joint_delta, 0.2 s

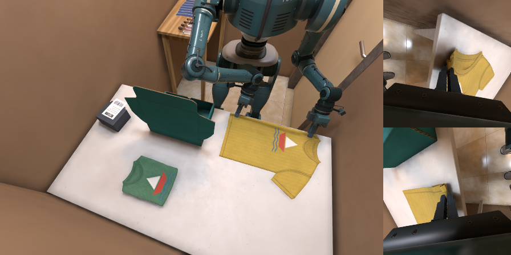R joints 66 4 -118 109 -144 95 36, 316 -11 25, 47 -18 -87, -87 8 -49, 4. L joints -19 6 20 121 19 -76 71, 354 347 21, 49 1 -87, 87 -8 49, 4. Torso joints 469. Base. Camera 878 -81 832, -47 -16 -87, -24 97 -4

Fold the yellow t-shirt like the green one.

R498498499501500503503502 L495499502501501504498496 B500500500
